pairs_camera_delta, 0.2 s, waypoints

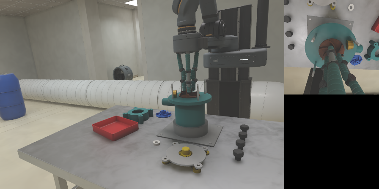R 180 -26 720, 10 97 24, -95 16 -26, 22. Camera 1104, -9 -97 -23

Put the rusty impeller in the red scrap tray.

position x=-1 y=-6 z=-1 grip=-8
